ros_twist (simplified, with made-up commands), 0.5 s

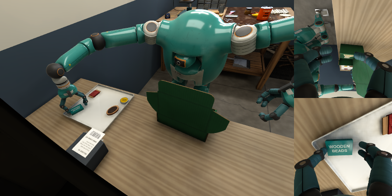R 581 -495 30, 0 1 -100, -93 37 0, 80, tips 0 -50 146, 12 47 147, -12 47 147. L 363 347 143, -1 -50 -86, 100 -1 0, 49, tips 0 34 130, 12 -32 130, -12 -32 130. Base. Camera 872 165 576, -63 -39 -67, -46 88 -8

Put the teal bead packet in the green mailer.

right_twist: {linear: {x: -0.006, y: 0.003, z: -0.005}, angular: {x: 0.00, y: 0.00, z: 0.00}}
right_gripper: {position: 0.080}
right_thumb: {thumb_x: 0.000, thumb_y: 0.000, thumb_z: 0.000}
right_index: {index_x: 0.000, index_y: 0.000, index_z: 0.000}
right_middle: {middle_x: 0.000, middle_y: 0.000, middle_z: 0.000}
left_twist: {linear: {x: 0.000, y: 0.000, z: 0.000}, angular: {x: 0.00, y: 0.00, z: 0.00}}
left_gripper: {position: 0.049}
left_thumb: {thumb_x: 0.000, thumb_y: 0.000, thumb_z: 0.000}
left_index: {index_x: 0.000, index_y: 0.000, index_z: 0.000}
left_middle: {middle_x: 0.000, middle_y: 0.000, middle_z: 0.000}
cmd_vel: {linear: {x: 0.000, y: 0.000}, angular: {z: 0.000}}
